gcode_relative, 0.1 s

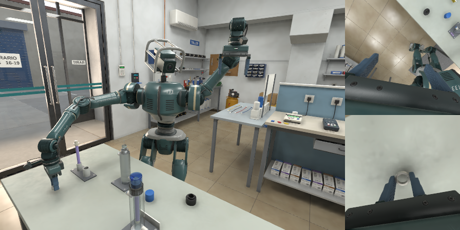R 563 -411 29, 0 0 -100, -57 -82 0, 33. L 273 396 570, 0 0 -100, 0 -100 0, 110. Base. Camera 1196 257 593, -95 -16 -26, -17 99 2

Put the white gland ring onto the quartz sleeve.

T1 G91 G1 X-4.5 Y10.8 Z15.3 A0.0 B0.0 C0.0 S29.3
